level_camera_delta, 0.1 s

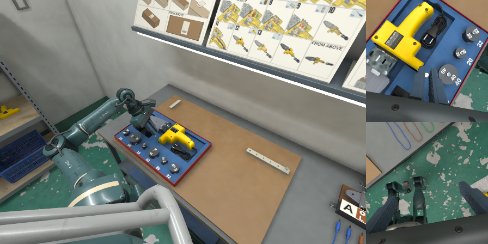R 319 402 -114, 0 100 0, 46 0 -89, 110. L -156 630 575, 45 88 -15, -32 1 -95, 8. Base. Camera 1561, -3 71 71, 100 4 0

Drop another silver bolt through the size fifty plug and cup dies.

R500500500 L449500512500501501492 B500500500
